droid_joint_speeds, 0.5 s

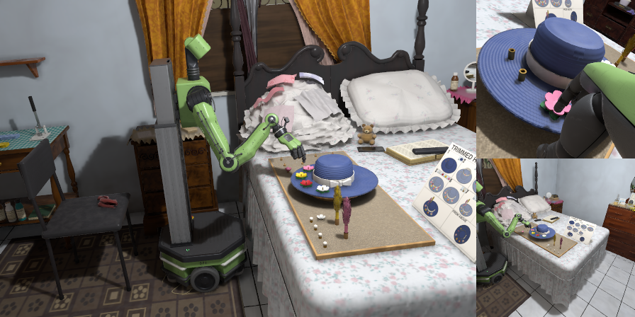R joints 18 29 119 -105 65, 521 -347 122, 26 8 -96, 47 -88 5, 31, tips 16 15 124, 15 79 126, 6 43 74, -10 40 66. Torso joints 534. Base. Camera 139 -2205 872, 5 93 -36, 99 -8 -7

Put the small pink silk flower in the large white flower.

[-0.06, -0.16, 0.17, -0.05, -0.61, 0.67, 0.000, 0.000, 0.000, 0.000, 0.000, 0.000, 0.000, 0.000, 0.000, 0.000, 0.000, 0.000, 0.000, 0.000, 0.000, 0.000]
